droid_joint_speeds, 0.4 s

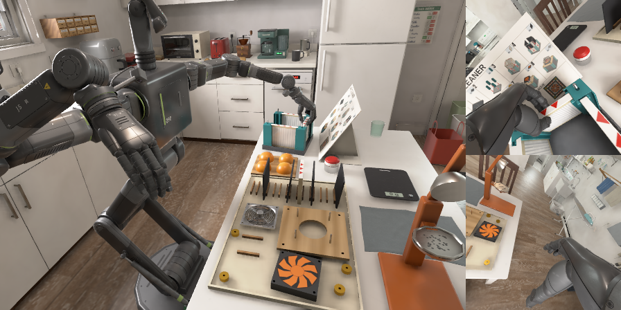R joints 90 108 -50 129 90 -92 41, 275 -455 1160, 0 0 -100, 94 -35 0, 96, tips 15 -12 123, 21 106 124, 4 106 125, -13 107 122, -28 104 102. L joints 81 79 -96 74 104 -38 -19, 484 562 886, -1 1 -100, -99 12 1, 10, tips 15 -33 124, 24 -58 125, 6 -58 125, -10 -43 56, -22 -42 51. Torso joints 306. Base. Camera 600 -840 1452, -31 83 -47, 95 32 -6

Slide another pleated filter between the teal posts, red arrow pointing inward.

[0.00, 0.00, 0.00, 0.00, 0.00, 0.00, 0.00, 0.00, 0.000, 0.000, 0.000, 0.000, 0.000, 0.000, 0.000, 0.000, 0.000, 0.000, 0.000, 0.000, 0.000, 0.000, 0.000, -0.01, 0.00, 0.00, -0.01, 0.00, 0.01, 0.00, 0.85, -0.004, 0.028, 0.009, 0.003, -0.021, 0.005, 0.001, -0.020, 0.008, 0.000, 0.000, 0.000, 0.000, 0.000, 0.000, 0.000, 0.000, 0.000, 0.000]
